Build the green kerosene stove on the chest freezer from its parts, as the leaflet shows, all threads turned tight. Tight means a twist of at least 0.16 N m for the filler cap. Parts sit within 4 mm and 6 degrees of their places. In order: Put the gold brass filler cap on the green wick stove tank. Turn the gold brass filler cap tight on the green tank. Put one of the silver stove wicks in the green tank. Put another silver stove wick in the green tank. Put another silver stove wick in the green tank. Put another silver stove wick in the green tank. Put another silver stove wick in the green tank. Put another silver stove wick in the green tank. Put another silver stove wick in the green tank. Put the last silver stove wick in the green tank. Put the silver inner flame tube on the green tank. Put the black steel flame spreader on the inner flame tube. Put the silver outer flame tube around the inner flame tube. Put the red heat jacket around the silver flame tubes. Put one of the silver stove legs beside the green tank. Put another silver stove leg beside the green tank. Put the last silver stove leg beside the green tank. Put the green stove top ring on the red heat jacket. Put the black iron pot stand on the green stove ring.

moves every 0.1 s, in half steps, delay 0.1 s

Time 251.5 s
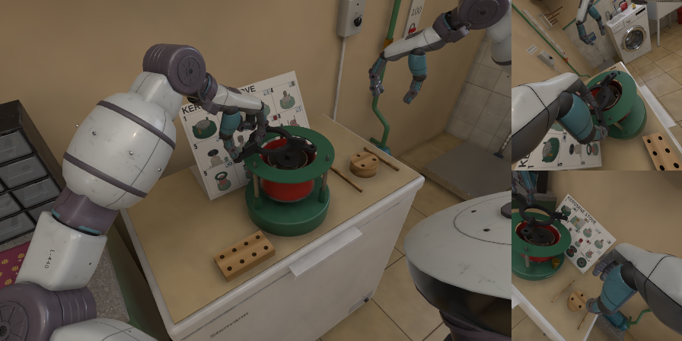C541 R588602433500600500425500566056t522519653i534596655m509596655e702606390 L494612396503600502423504436033t521478654i522405655m508445578e420615298

L529504508504508497500
L512500502
hold
hold
L500496500503500496500
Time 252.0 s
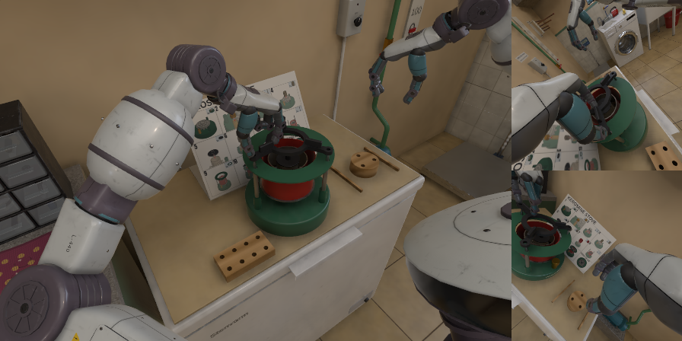C541 R588602433500600500425500566056t522519653i534596655m509596655e702606390 L501614399503600503419504441033t521478654i522405655m508445578e422615303

hold
hold
L500496498501500496500
hold
hold
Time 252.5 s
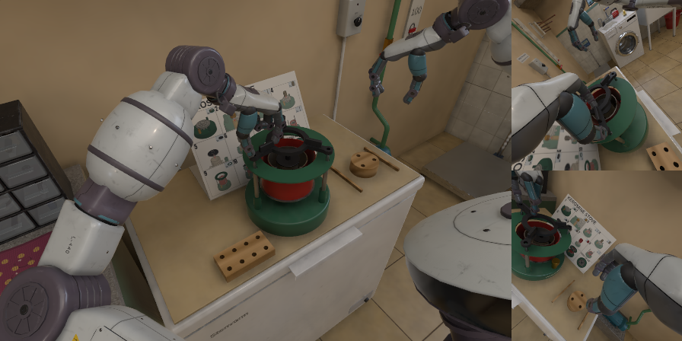C541 R588602433500600500425500566056t522519653i534596655m509596655e702606390 L501614399504600503419505441033t521478654i522405655m508445578e422616303

hold
L500500502501502496500
L500504502499502494500
L500506502
L500504500501500496500
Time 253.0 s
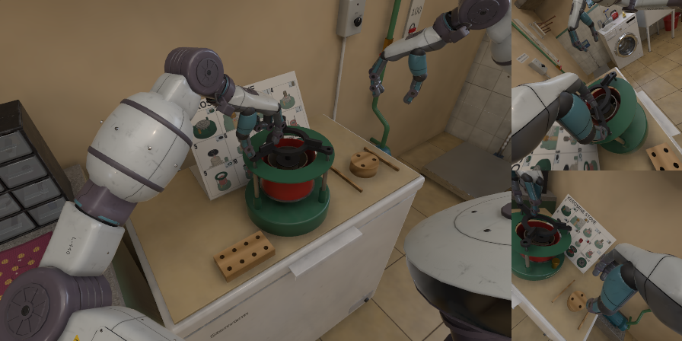C541 R588602433500600500425500566056t522519653i534596655m509596655e702606390 L501614399505600503419506442033t521478654i522406655m508445578e422617303

L500506500
L500506498
L502510498
L502510500
L500512500
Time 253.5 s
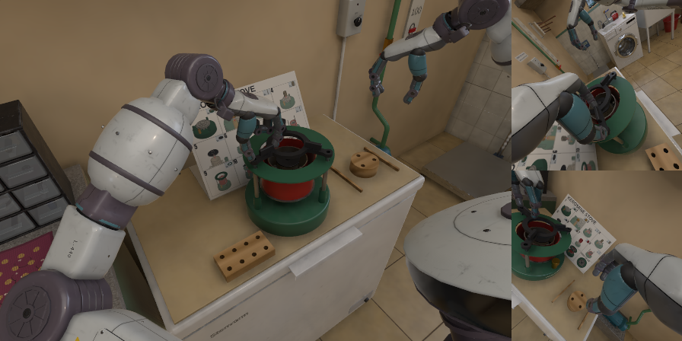C541 R588602433500600500425500566056t522519653i534596655m509596655e702606390 L501617399507600502419507442033t521478654i522406655m508445578e422619303

L500508500
L500508498
L500504498
L500502498
hold
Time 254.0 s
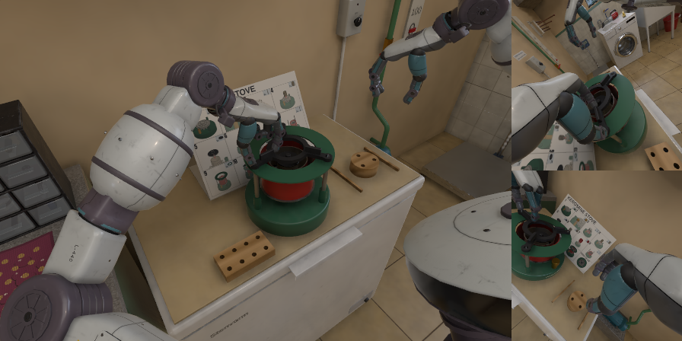C541 R588602433500600500425500566056t522519653i534596655m509596655e702606390 L501621399506600502419507442033t521478654i522405655m508445578e421620302

hold
hold
L500502500500500500500t502480496i502518497
L500500500t499500500i500501500
Lt500501500i500499500
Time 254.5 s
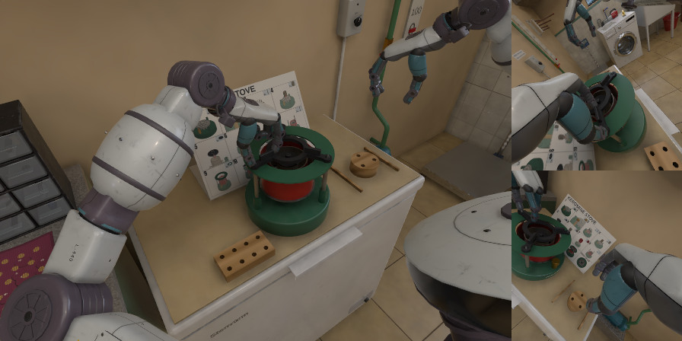C541 R588602433500600500425500566056t522519653i534596655m509596655e702606390 L501621399505600502419505442033t521479653i522405655m508445578e422620302

L500496500t500501500
Lt500501500i500499500
Li500499500
Lt500505500i500495500m500500501
Lt501507500i500493500m500501507
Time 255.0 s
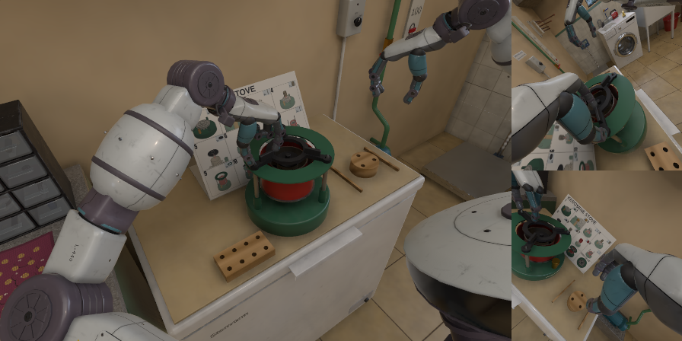C541 R588602433500600500425500566056t522519653i534596655m509596655e702606390 L501620399506600502419506442036t521480654i522403655m508445578e422620302

Lt501504500i500495500m500502509
L500492500t500502500i499497500m500502509
L500478500t500504500i500495500m500500507
L500458500500498500500t500507500i500492500m500499505e505470505
L500442500500490500500t500509500i500490500e504458501
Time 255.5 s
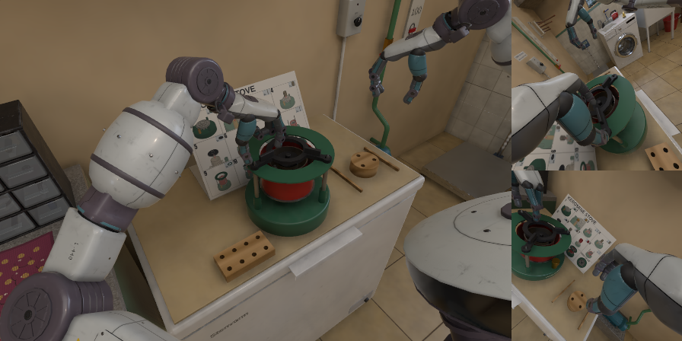C541 R588602433500600500425500566056t522519653i534596655m509596655e702606390 L501618399506600502419507442047t521488654i522394655m508447590e422620303

L497432496498480502500t500510500i500490500
L495432493498472502500t500511500i500490500m500500501
L481442480498466502500t500511500i500491500
L463458463498464502500t500508499i500493499
L444476445498464502500t500504500i500497500e471478421
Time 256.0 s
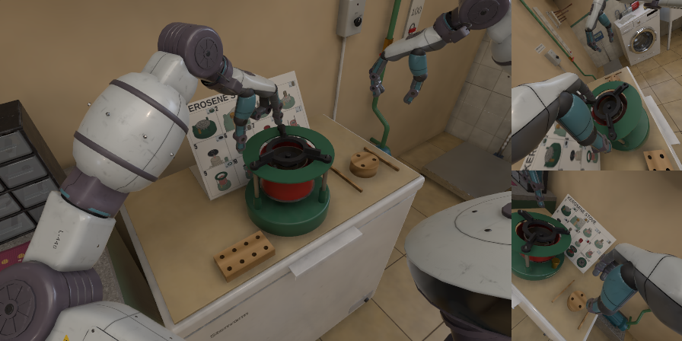C541 R588602433500600500425500566056t522519653i534596655m509596655e702606390 L499602397505600502433504426072t521505654i521377655m508446593e422608301

L435490438498468502500t500502500i500501500e468490411
L438500440498468502500e473494415
L445504447498466502500e477496420
L449506450498464502500i500496499
L447506447499464504500
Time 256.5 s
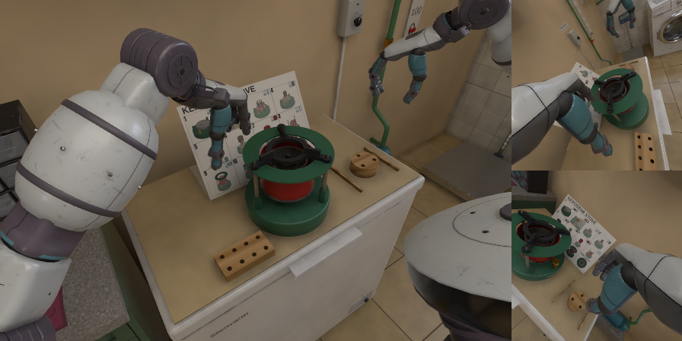C541 R588602433500600500425500566056t522519653i534596655m509596655e702606390 L484601382503600502458503409073t521507653i522382656m508446593e416605281

L447504449497466504500
L452504454496470503500
L463504467498478502500
L477502477498488502500
L489500489498494502500
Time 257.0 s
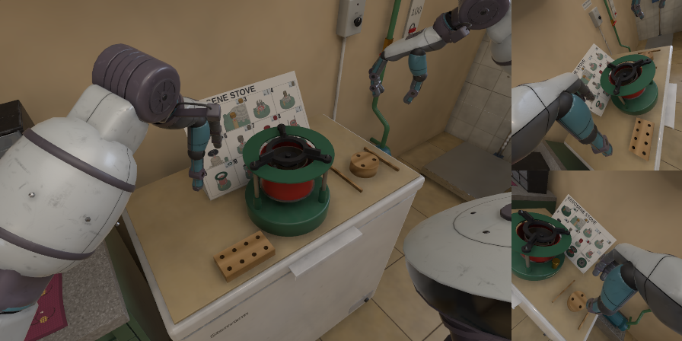C541 R588602433500600500425500566056t522519653i534596655m509596655e702606390 L473602371500600501482501402075t521507653i522378655m508446593e412606265

L497500496
hold
L500500500500500500500
hold
hold
hold
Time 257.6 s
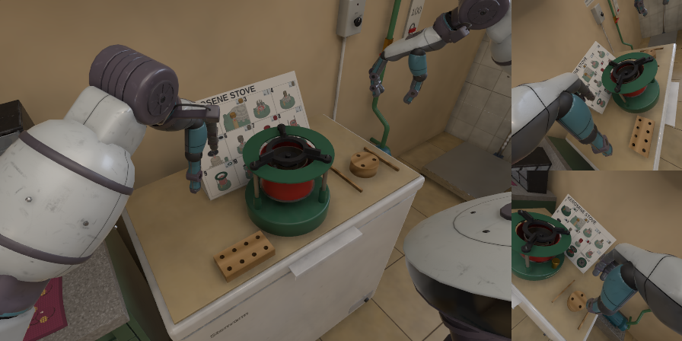C541 R588602433500600500425500566056t522519653i534596655m509596655e702606390 L472602370500600500484500401075t521507653i522378655m508446593e412606263

hold
hold
hold
hold
hold
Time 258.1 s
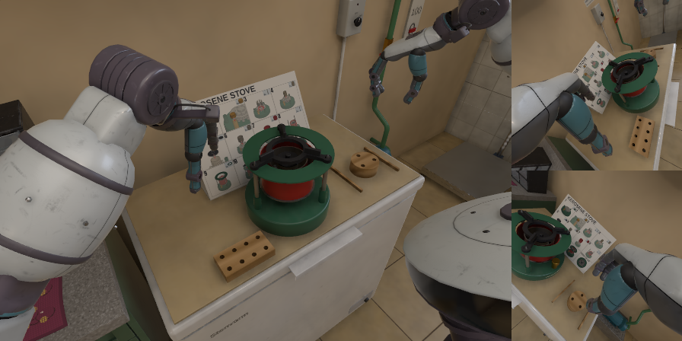C541 R588602433500600500425500566056t522519653i534596655m509596655e702606390 L472602370500600500484500401075t521507653i522378655m508446593e412606263

hold
hold
hold
hold
hold
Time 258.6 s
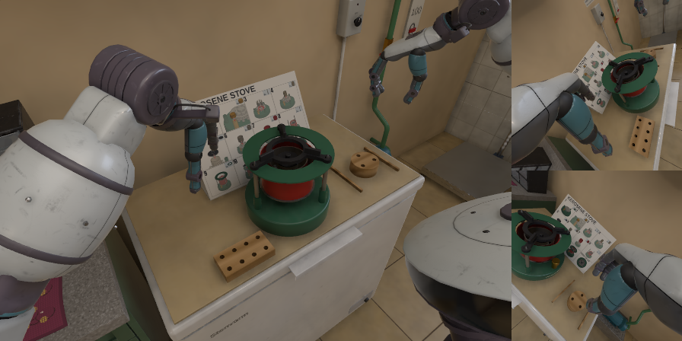C541 R588602433500600500425500566056t522519653i534596655m509596655e702606390 L472602370500600500484500401075t521507653i522378655m508446593e412606263

done
